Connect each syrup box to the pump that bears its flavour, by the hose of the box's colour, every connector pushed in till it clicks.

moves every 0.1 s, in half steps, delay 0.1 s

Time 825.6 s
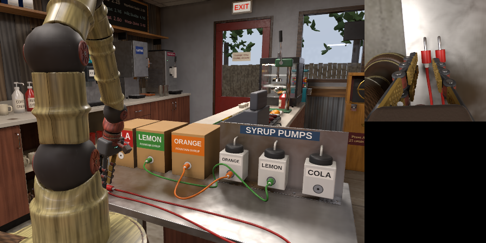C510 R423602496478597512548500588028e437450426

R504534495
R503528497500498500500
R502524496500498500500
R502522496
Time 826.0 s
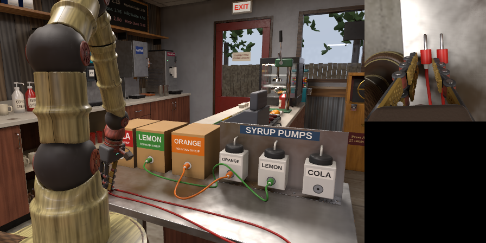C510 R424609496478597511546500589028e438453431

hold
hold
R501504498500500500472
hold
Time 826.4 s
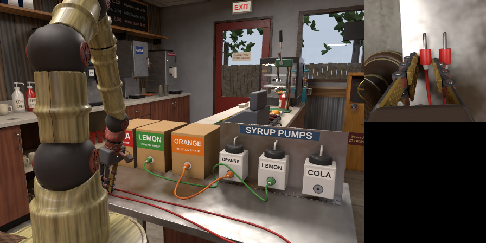C510 R424610496478597511545501589028e438455433

hold
hold
hold
hold
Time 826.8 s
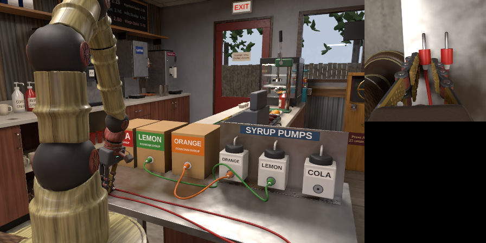C510 R423611495477597509545502589022e438455433

hold
hold
hold
hold
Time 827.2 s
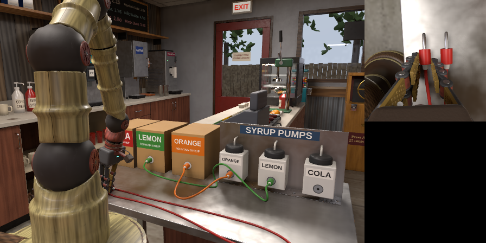C510 R423611495477597509546502589020e438455433

hold
hold
R501476503
R501448507504496500500
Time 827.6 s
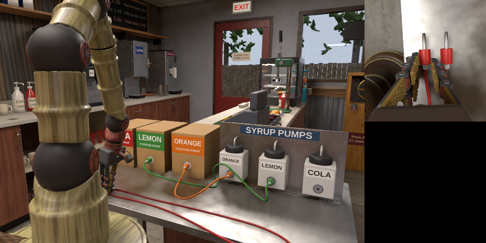C510 R423611496477597510546502589020e438455433

R500420529503484499500
R500412550500470500500
R499410581500456500500
R500418594499448502500
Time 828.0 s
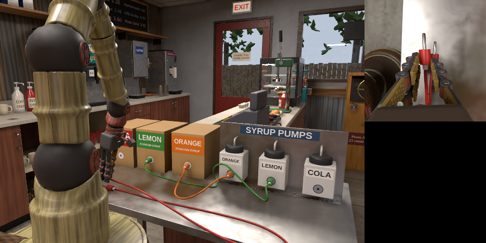C510 R423596503477597508533500594020e438451428

R502420599499444502500
R502422599500446500500
R498420598502452501500
R490422596502464501500
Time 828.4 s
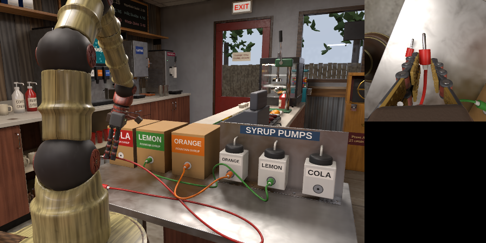C510 R424582520475597499501501600020e438452437

R478426598502486501500
R467432599502512501500
R452438597502542501500
R442446592502568501500
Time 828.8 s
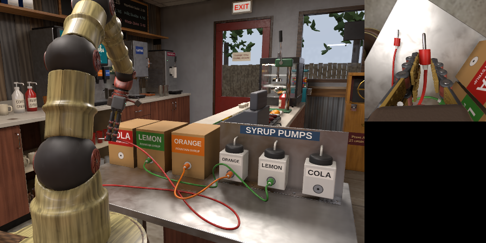C510 R419567543475597497492501600020e437456447

R438460580503586499500
R443476569503596499500
R456498550502602501500
R470518533502602501500
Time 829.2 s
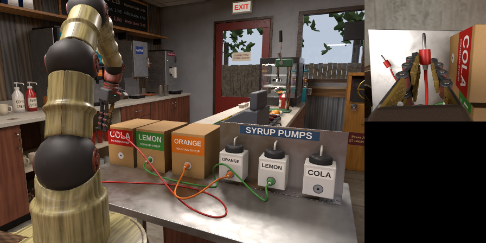C510 R407560559479597511549501587020e431458451

R486542511502602501500
R496558498503602499500
R505572485502602501500
R510578478500598500500
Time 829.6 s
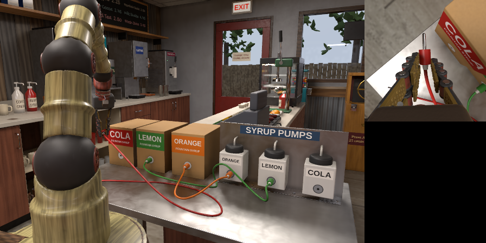C510 R404570562491597523593500535020e427459451

R516582474500598500500
R516584474501596498500
R512580477501580498500
R511572485500556500500
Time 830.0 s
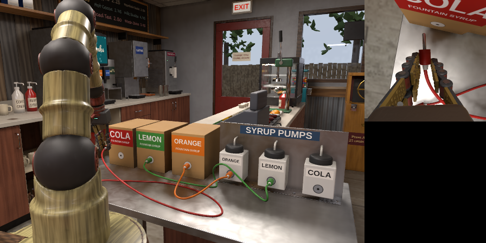C510 R406586558508597524596500470020e422462453

R513562499500532500500
R516550514
R515530524
R516512527
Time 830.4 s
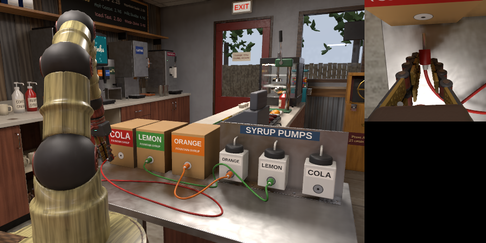C510 R409599559512597522588499452020e420469460

R512500516
hold
hold
R499494497
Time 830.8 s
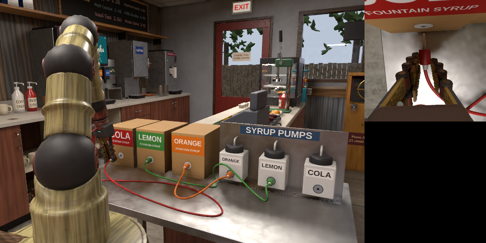C510 R411600562512597522588500453020e420472463

hold
hold
hold
R504494502499500502500
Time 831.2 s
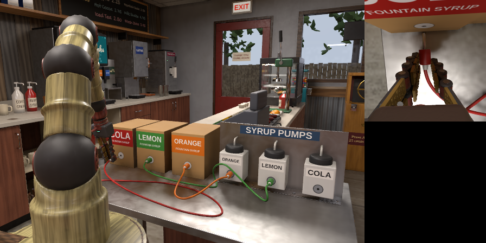C510 R410600562512597522588499453020e420472463

R506494505
R508492506499498502500
R508492506499498502500
R508492508
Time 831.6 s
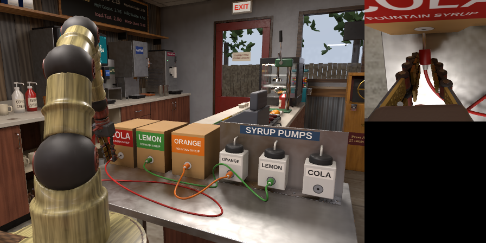C510 R411600564511597521589500454020e421472464

R509494510
R510496513
R512496518
R525492546504500500500
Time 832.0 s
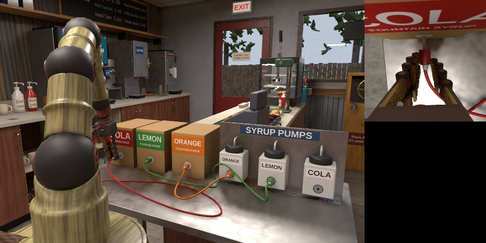C510 R413599566511597521589500454020e422473465

R536486573506498501500
R532486567508498501500
R520486544
R512486527512500499500
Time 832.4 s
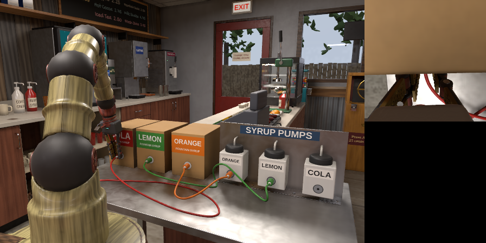C510 R416599572509598519589500455020e424478470

R505488518510500498500
R506490516
hold
R508490517
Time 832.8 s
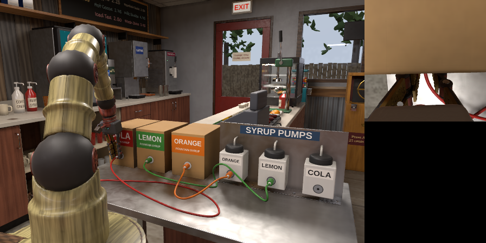C510 R416599572509598519589501455020e424478470

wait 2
R505492509504500500500
R504494502500500500513
R503494499
hold
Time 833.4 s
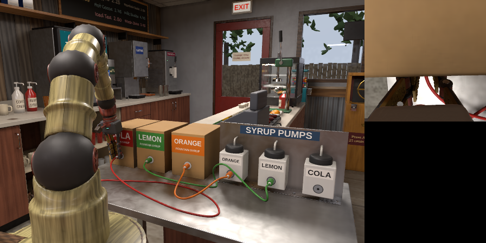C510 R416599572509598518589500455020e424478470

hold
hold
hold
hold
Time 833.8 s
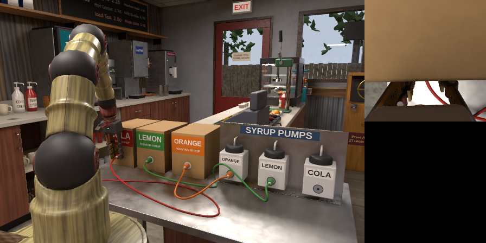C510 R416599572509598519589501455033e424477470

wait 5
R502496496
hold
hold
R497476488
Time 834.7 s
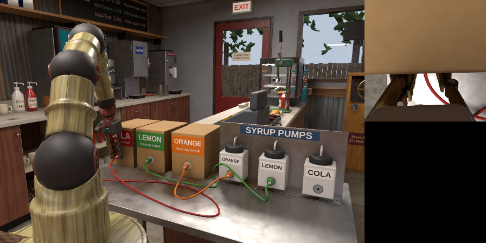C510 R416599572509598519589501455033e424477469

R491454476500498500500
R481436459499484502500
R477440444497464501500
R474462436496440500500
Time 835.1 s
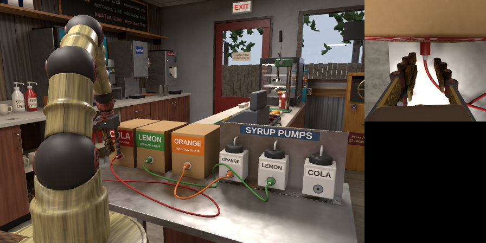C510 R414592568508598519591501458033e424471464

R473488433496422500500
R471506432493410501500
R473508433494408499500
R474510431494408499500
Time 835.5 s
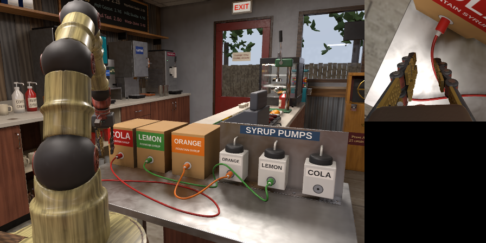C510 R408589554497598518599500514033e425464455

R474510431495408498500
R474508431495408498500
R474508431495408498500
R474510431495408496500
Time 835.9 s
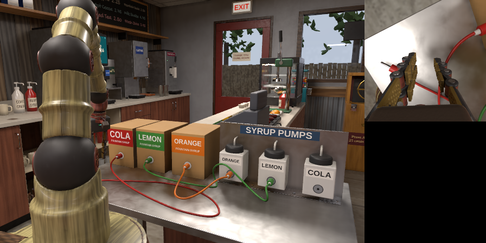C510 R402591541490599510572500570033e425461450

R473510433497408497500
R475508434498412495500
R478512440498420495500
R484522453499438497500
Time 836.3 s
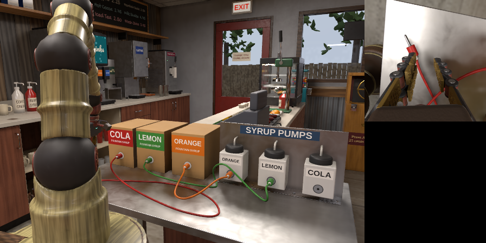C510 R397594529490599503525500597033e423459447

R490536469498458499500
R497538483500480500500
R501530494500492500500
R502514496
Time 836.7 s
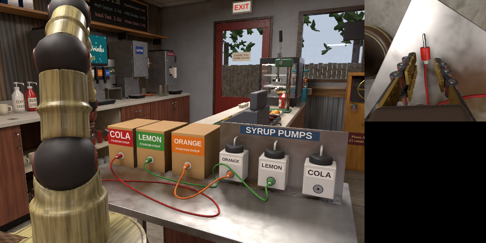C510 R394601523491600499492500600033e421461447

hold
hold
hold
hold
R502510501499498502500
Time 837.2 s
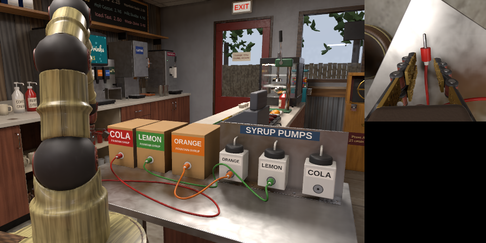C510 R394602523491600499492500600033e420462448

R502526501501494503500
R503534499
R501530498
R501524498500498500500
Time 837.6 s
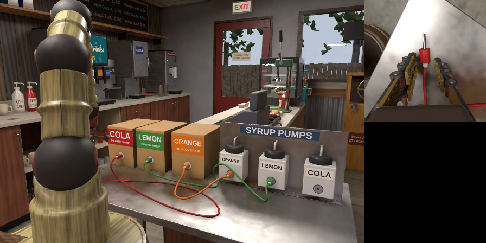C510 R395607523490600499489500599033e420464451

R501520498
R501510498
R501502498
R501502498502500501467
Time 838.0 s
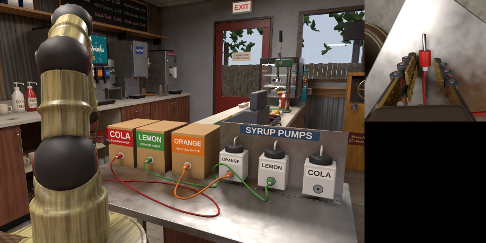C510 R395611523490600498488501599033e420466453

hold
hold
hold
hold
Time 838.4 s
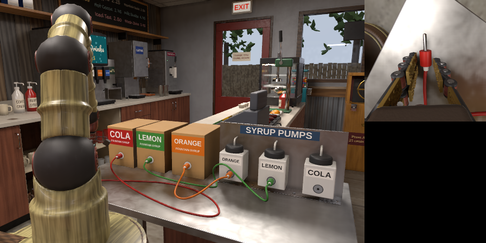C510 R395611523491600498488501599030e420467453

hold
hold
hold
hold
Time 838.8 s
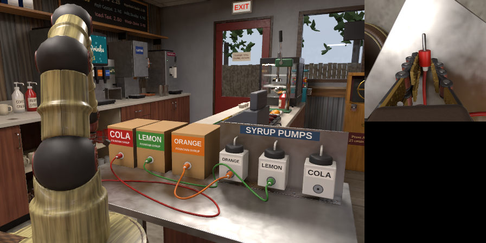C510 R395611523490600498488501599020e420467454

hold
hold
hold
R501474498
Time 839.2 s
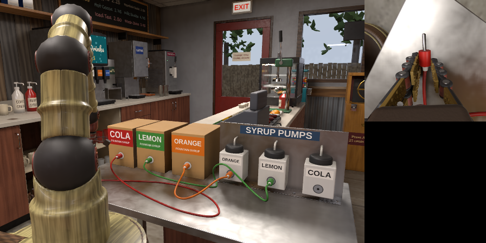C510 R395611523490600498488500599020e420467453

R504448495502506501500
R523424484502534501500
R542420464500562500500
R558426454500586500500
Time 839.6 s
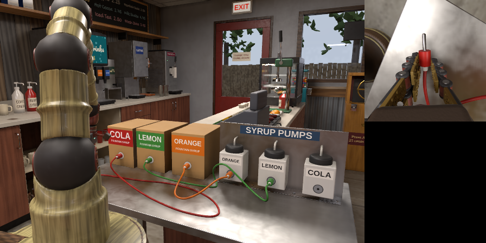C510 R397602522490599501503499600019e422462448

R564434450498596499500
R567442449496600500500
R571444448496598498500
R581448442498596499500
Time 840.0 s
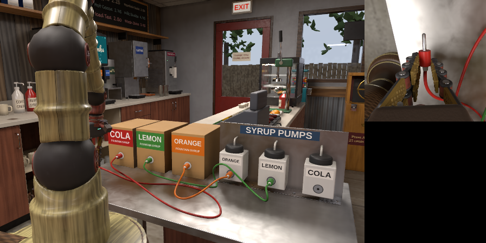C510 R408590513491599506556500583019e428451432

R591452438498592499500
R599460435498580499500
R604470434496564498500
R607482436497548497500
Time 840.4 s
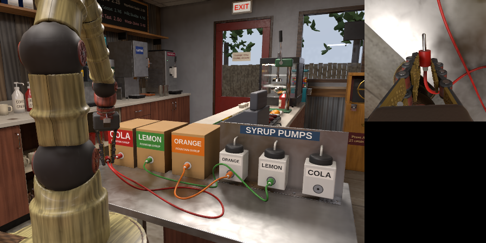C510 R428581500496599510596501529019e434445414

R609490437497536497500
R609494437497528497500
R612496436499526497500
R612496436499526497500
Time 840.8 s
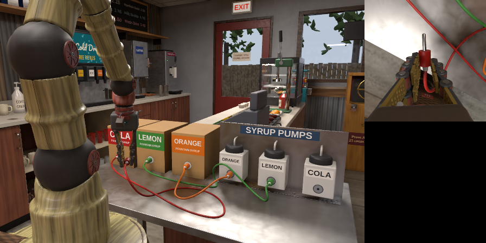C510 R449579487498599510600501505019e438442402

R612496436496526498500
R611494438496526498500
R610494439497524497500
R611494438497524497500
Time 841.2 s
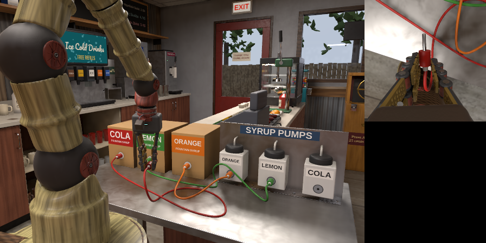C510 R471578475499599510599502487019e439442396

R612496436497526497500
R612496436497526497500
R613496438497526497500
R615498444497524497500
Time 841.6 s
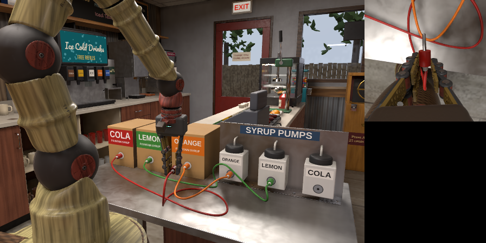C510 R492578462501600510595502469019e441442394

R617500449497520497500
R619504459497516497500
R622508467497514497500
R625512479496510498500
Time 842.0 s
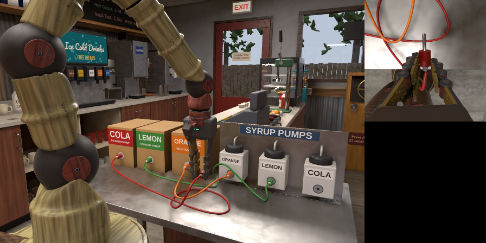C510 R512578454503600509590501457019e448442397

R626516488
R626518497499502497500
R624520502
R623520504
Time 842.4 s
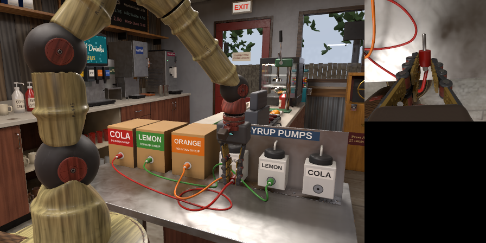C510 R540582451503600508588502452019e465447404

R623522504
R625522505
R625522505
R625520505
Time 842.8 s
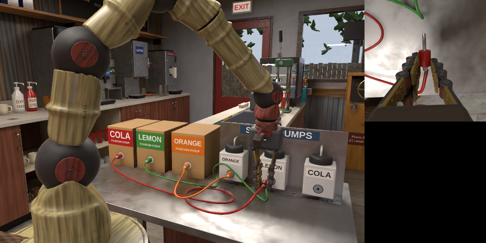C510 R564587452503600508588501452019e483454410

R623520504
R623520504
R618520504
R609522505
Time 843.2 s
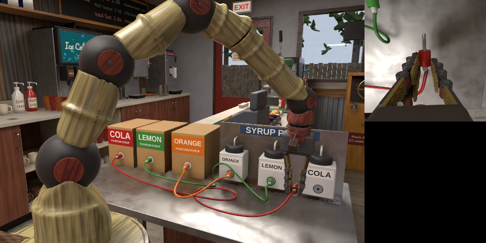C510 R589591453503600508588501452019e501466414

R595524507
R566534514
R536540523
R517530530499500497500
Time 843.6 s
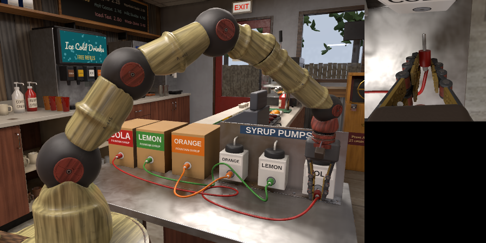C510 R605596454503600508588501452019e515478416

R514510528
R508498517
R502498505
hold
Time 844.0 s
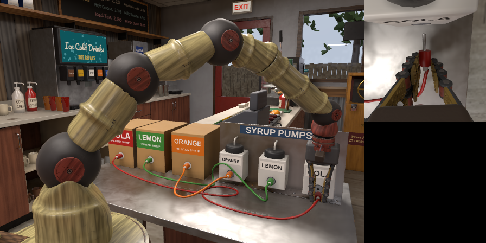C510 R609601460504600507588500452019e519483420

hold
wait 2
R496496500
R493496501
hold
